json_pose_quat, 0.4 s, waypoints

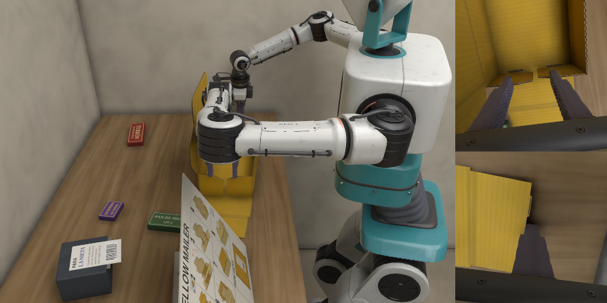R 513 -372 17, 1 -5 -100, 17 -98 5, 0. L 447 41 90, 3 -8 -100, -99 -17 -1, 59. Base. Camera 110 992 804, 27 -80 -54, -95 -30 -3
{"right": {"position": [0.513, -0.372, 0.017], "rotation": [0.025, 0.996, 0.086, 0.004], "gripper": 0.000}, "left": {"position": [0.447, 0.041, 0.090], "rotation": [0.020, 0.765, -0.643, 0.034], "gripper": 0.059}, "base": [0.000, 0.000, 0.000]}

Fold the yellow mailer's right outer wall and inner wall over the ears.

{"right": {"position": [0.508, -0.337, 0.080], "rotation": [-0.019, 0.996, 0.085, 0.001]}, "left": {"position": [0.448, 0.042, 0.080], "rotation": [0.023, 0.764, -0.644, 0.029], "gripper": 0.060}}
